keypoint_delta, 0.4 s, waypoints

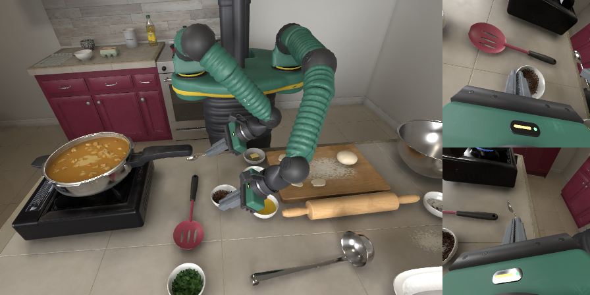R -71 554 705, -79 60 12, -14 -36 92, 2. L -23 590 489, -69 70 19, 6 -21 98, 5. Base. Camera 626, -3 60 80, 100 5 0

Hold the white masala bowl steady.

R445530481519491587530489576 L499500500500502495501500504 B500500500
